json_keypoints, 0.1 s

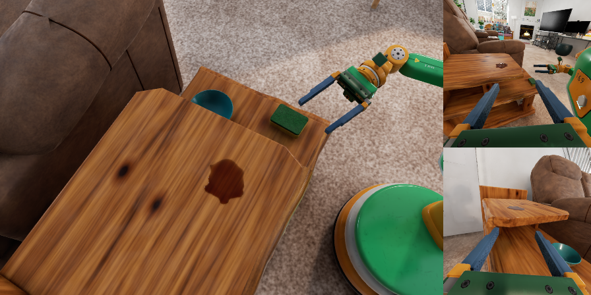R 277 -310 603, 95 29 -11, 30 -96 0, 80. L 291 107 748, 31 -91 -27, -91 -37 18, 80. Camera 576 12 1316, -9 -40 -91, -95 30 -4
{"right": {"points": [163.4, -344.9, 615.7, 262.6, -261.8, 603.1, 292.2, -357.3, 602.7]}, "left": {"points": [253.7, 216.1, 780.1, 245.5, 88.4, 757.4, 336.8, 125.0, 739.1]}}

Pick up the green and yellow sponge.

{"right": {"points": [188.6, -356.0, 579.6, 297.0, -285.7, 565.9, 314.8, -384.1, 566.0]}, "left": {"points": [253.8, 215.9, 779.8, 245.6, 88.2, 757.2, 336.9, 124.7, 738.8]}}
